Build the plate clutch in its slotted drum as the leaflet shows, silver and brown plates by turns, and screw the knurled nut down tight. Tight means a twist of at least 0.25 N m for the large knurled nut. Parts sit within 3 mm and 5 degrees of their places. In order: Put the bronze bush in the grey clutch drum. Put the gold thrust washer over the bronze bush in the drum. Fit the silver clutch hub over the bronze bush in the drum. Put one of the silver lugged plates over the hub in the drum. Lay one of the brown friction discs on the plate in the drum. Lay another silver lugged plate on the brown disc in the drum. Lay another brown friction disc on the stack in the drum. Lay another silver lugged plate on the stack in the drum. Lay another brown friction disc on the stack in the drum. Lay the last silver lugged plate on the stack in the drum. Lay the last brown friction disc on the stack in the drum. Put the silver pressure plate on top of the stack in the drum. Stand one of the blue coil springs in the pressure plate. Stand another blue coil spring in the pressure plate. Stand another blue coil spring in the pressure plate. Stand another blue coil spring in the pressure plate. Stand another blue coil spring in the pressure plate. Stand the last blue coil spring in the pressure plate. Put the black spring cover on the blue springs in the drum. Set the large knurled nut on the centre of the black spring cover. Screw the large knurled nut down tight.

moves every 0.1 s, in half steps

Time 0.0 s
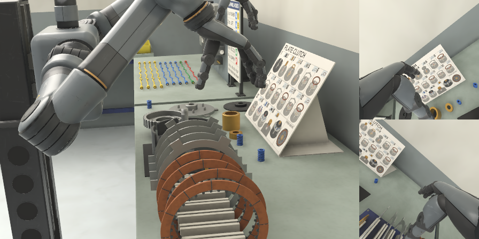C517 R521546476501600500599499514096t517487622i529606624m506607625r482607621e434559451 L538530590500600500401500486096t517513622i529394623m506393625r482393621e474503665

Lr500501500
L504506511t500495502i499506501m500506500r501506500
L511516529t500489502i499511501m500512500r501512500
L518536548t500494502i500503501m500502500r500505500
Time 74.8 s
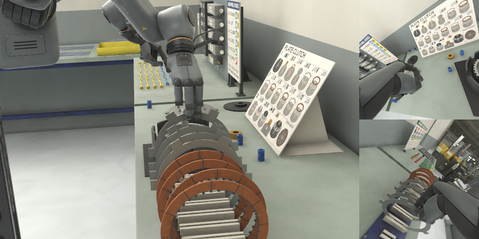C517 R503565491500600500509500400000t516539623i524552624m506552625r487542557e440468470 L472564612498600492417494444000t535423595i530390621m506460565r487462559e429485682

R506414511503500499500e467470500 L474478471472482509500
R520426524513496501500 L473486468470480508500
R532450536524490504500 L475496467469480510500
R538470537531488505500 L480506467471482511500
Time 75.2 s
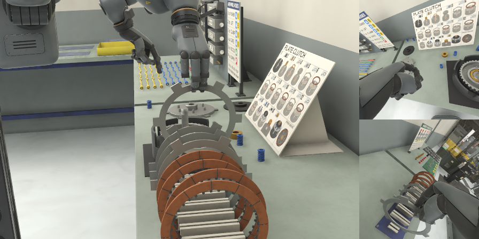C517 R508551497499599512514512402000t517539623i524552624m506551624r487542557e435465469 L465562604494595469428474436000t535422595i530390621m506460565r487462559e427487685

R537480534534488507500 L483510466471480511500
R533484530536488508500 L484514468470480508500
R530482531537488506500 L486518472470480508500
R529482533536488508500 L487520475472480509500
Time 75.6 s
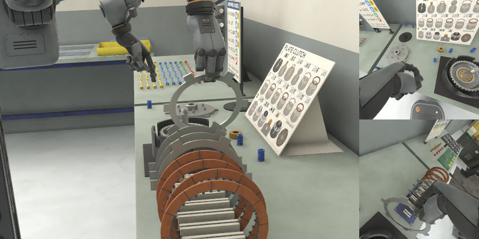C517 R514547505491592538521539410000t517539623i524552624m506551624r487542557e435472465 L462565596493585448440455434000t535422595i530390621m506460565r487462559e425493687

R531484534533486509500 L491522476472480509500
R531490529535488509500 L495524476470480508500
R531490534535486509500 L497524477470480508500
R525488537534486511500 L496524480470480508500
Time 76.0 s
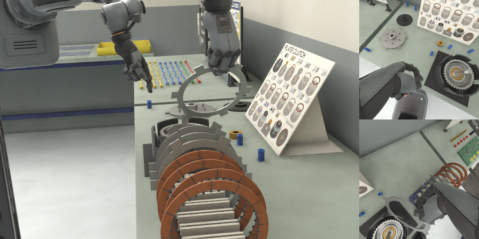C517 R520545511482581556525559424000t517539623i524552624m506551624r487542557e441495460 L462569591497574432452440437000t535422595i530390621m506460565r487462559e423501689

R520488542534488513500 L493524481471480507500
R516492542534488513500 L495524482471480507500
R512498543535488514500 L496524480470478508500
R502504545535488516500 L497526481470478508500
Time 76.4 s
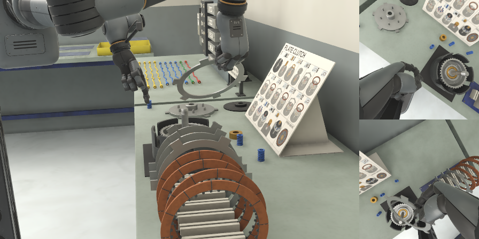C517 R523543521468561572525579444000t517539623i524552624m506551624r487542557e449507463 L461574586505557418465424445000t535422595i530390621m506460565r487462559e419509692

R490508546533488515500 L497526481473480507500
R479516546532488517500 L497524481473480507500
R472522542534488517500 L496524480471480507500
R465530539533488519500 L496526480471478507500
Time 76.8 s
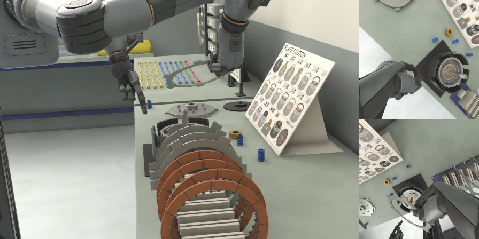C517 R518546533453534581517594470000t517538623i524552624m506551624r487542557e452515465 L461580581517536408479410461000t535422595i530390621m506460565r487462559e414518693

R461538537531490518500 L498526479471478507500
R463550534530490520500 L499526478471480507500
R467560529530488520500i498478489m500483489r500501500 L498526479471480507500
R478566519522492514500 L500528480471480507500
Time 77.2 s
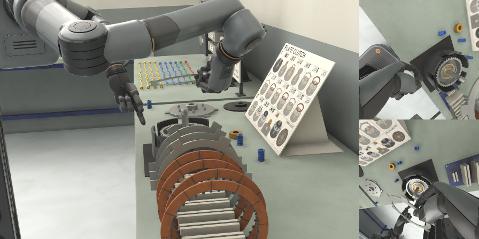C517 R511556539444512582506599490000t517538623i524552624m506551624r486542557e451526468 L462584577529519406488403477000t535422595i530390621m506460565r487462559e409529692

R490568508512496508500 L502530477471480507500
R497564503505498504500 L504530477471478507500
R498554499 L504528477471480507500
R500530500 L507526479476482505500
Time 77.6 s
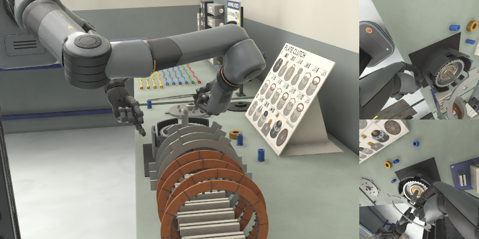C517 R510570540442505581503600496000t517538623i524552625m506551624r486543557e451533471 L463591571544498410495400500000t535422595i530390621m506460565r487462559e403540689

L507522484483486503500
L506512492490492502500
R498498499502500501500
hold
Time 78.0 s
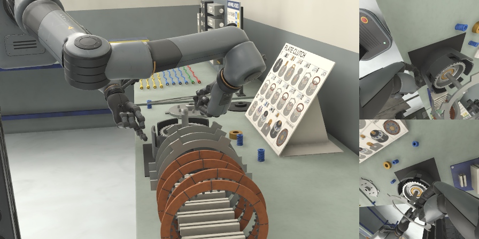C517 R510571540442505581503600496000t517538623i524552625m506550624r486543557e451533471 L465593570549493413496400506000t535422595i530390621m506460565r487462559e401546686

hold
hold
hold
hold
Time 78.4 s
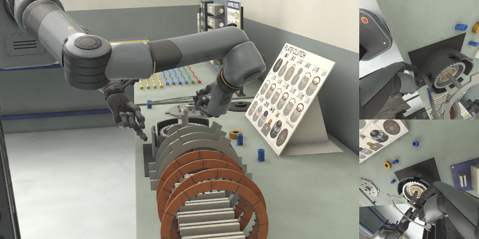C517 R510571540442505581503600496000t517538623i524552625m506550624r486543557e451533471 L465593570549493413496400506000t535422595i530390621m506460565r487462559e401546686

R499520502501502494500
R500540504501502487500
R498546504500502485500
R498542504500502485500
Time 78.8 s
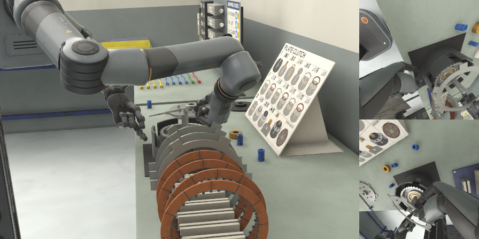C517 R510579541444511582512599496000t517538623i524552625m506550624r486543557e449535471 L465593570549493413496400506000t535422595i530390621m506460565r487462559e401546686

R499534502t506538478m500484490
R499526502502500496500
R500518500499500497500
R500514500495500496500
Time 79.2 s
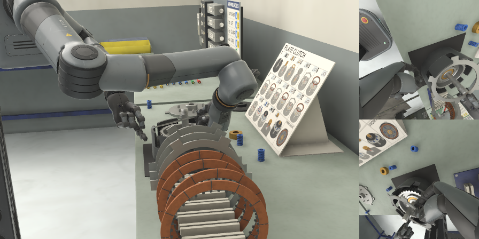C517 R510585541444514582516599495000t517538623i524552625m506550624r486543557e447537471 L465593570549493413496400506000t535422595i530390621m506460565r487462559e401546686

R500512500489500491500
R500510500481500485500
R501510498473500481500
R499510497470500478500
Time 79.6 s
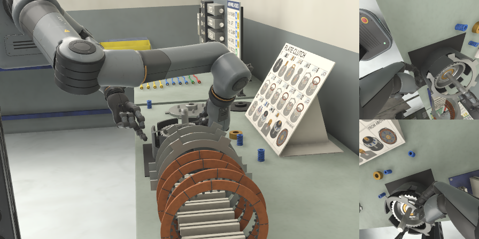C517 R510588540447533578528594479000t517539623i524552625m506551624r486543557e447535469 L464593570549493413496400506000t535422595i530390621m506460565r487462559e401546686

R498508499470498478500
R497506501470498478500
R498506504470498478500t506537479i498477488m500484490
R496506505470500478500
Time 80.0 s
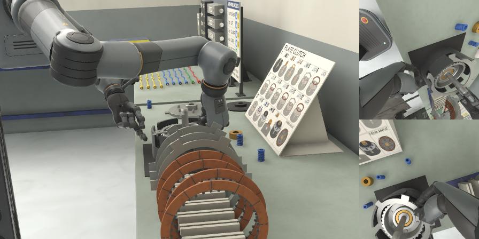C517 R511590540453555569541583462000t517540622i524553625m506551624r486543557e446531466 L465593570549493413496400506000t535422595i530390621m506460565r487462559e401546686

R496506505470500478500
R496506505470498478500
R496506505475498482500t505535480i498475486m500481488
R498506504482500487500
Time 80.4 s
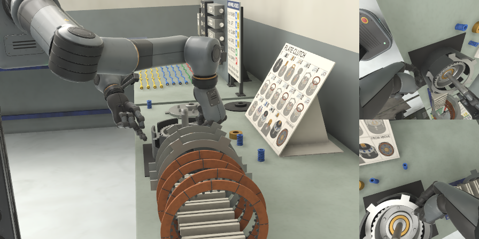C517 R510591540463576554554564446000t517541622i524554625m506553626r486543557e447528466 L464593570549493413496400506000t535422595i530390621m506460565r487462559e401546686

R501504503488500492500
Rt506534481
hold
hold
R503506497t503518493i499486495m500489494
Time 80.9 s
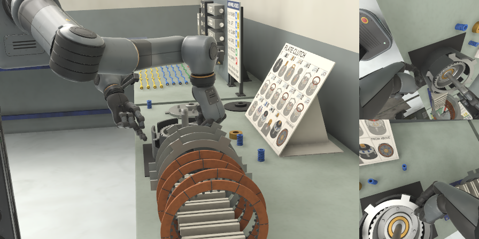C517 R510591540465578551555562444000t516541622i524555625m506553626r486543557e447528466 L464593570549493413496400506000t535422595i530390621m506460565r487462559e401546686

R504506495t499500500i500499500m500499500
R506504492t500499500i500501500m500501500
R510504487t500499499i500501499m500502499
R516498479t500500499i500502499m500502499
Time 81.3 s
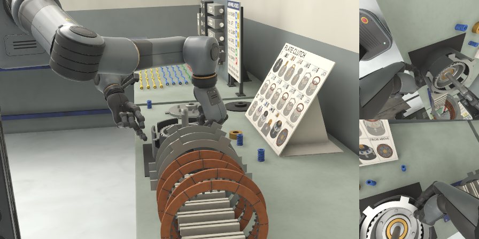C517 R511592539465579551556561444002t516536623i524556625m506554626r486543557e447528466 L464593570549493413496400506000t535422595i530390621m506460565r487462559e401546686

R523488469t500500499i500503500m500504500
R521476468t500492501i501508500m500511500r500499504
R516466474t500491501i501508500m500510499r500498506
R510476487t501494501r500498507
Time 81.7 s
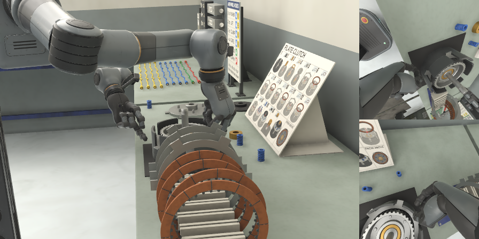C517 R516587532465579551555561444015t516532623i525563625m506564625r487542560e447524465 L465593570549493413496400506000t535422595i530390621m506460565r487462559e401546686

R504492495i500502500r500499505
Rt500499501m500500499r500499504
Rm500499500
Re503486497
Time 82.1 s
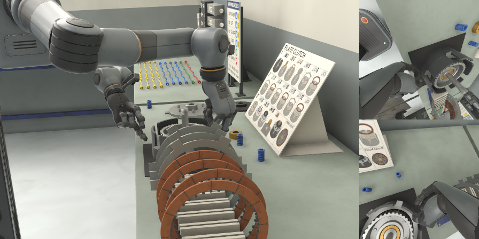C517 R516586532465579551555561444020t517529624i525565625m506565624r487540566e447524464 L465593570549493413496400506000t535422595i530390621m506460565r487462559e401546686

Re509466495
Re511448494
Re514442498
Re513442499
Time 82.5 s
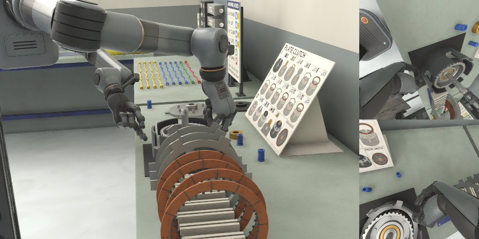C517 R516586532465579551555561444020t516529624i525565625m506565625r487540566e449514464 L465593570549493413496400506000t535422595i530390621m506460565r487462559e401546686

Re514450504 Le506496501
Re511456505 Le507494499
Re511460505
R498500499e510462507 Le501498498
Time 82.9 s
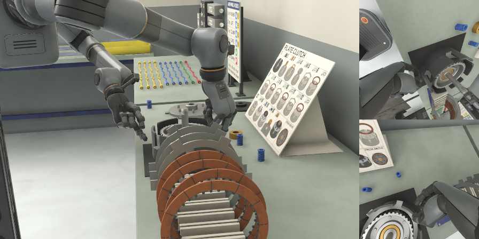C517 R516586532465579551555561444020t516529624i525565625m506565625r487540566e452504465 L465593570549493413496400506000t535422595i530390621m506460565r487462559e401545686

Re511464509
Re509470509
hold
hold
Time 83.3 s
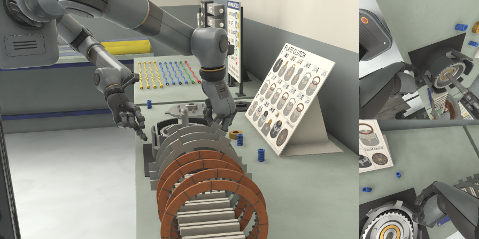C517 R516586532465579551555561444020t516529624i525565625m506565625r487540566e454498466 L465593570549493413496400506000t535422595i530390621m506460565r487462559e401546686

hold
hold
R499472488
R499444473497502501500
R495432447487506499500
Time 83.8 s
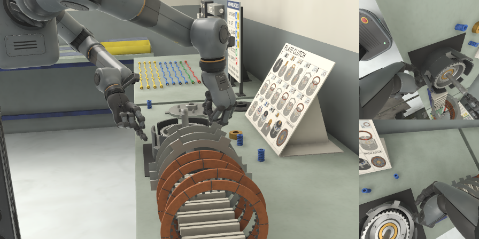C517 R516578528466580550555560442020t516529624i525565625m506565625r487540566e451495465 L465593570549493413496400506000t535422595i530390621m506460565r487462559e401546686

R489432427478510499500 L498500499
R484438414472512498500
R480446408469514497500
R479454405469518495500
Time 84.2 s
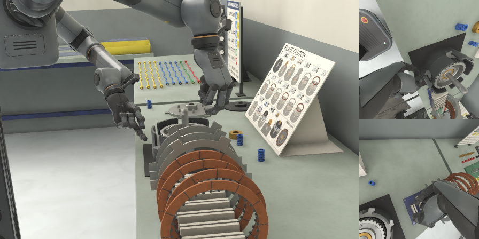C517 R513566508473589536549545425020t516529624i525565625m506565625r487540566e441485462 L464593570549493413496400506000t535422595i530390621m506460565r487462559e401546686

R478460402469520495500
R477466400470520493500
R478470398471522491500
R480478399474524490500
